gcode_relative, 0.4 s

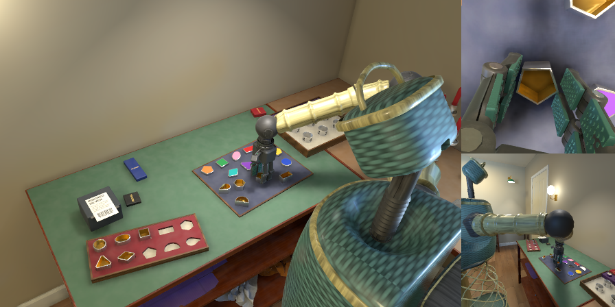R 664 -353 40, 0 1 -100, 100 -5 0, 47. Camera -117 576 1156, 55 -53 -65, -67 -75 4

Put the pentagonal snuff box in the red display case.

G91 G1 X-0.3 Y0.7 Z-0.7 A0.0 B0.0 C0.0 S31.6
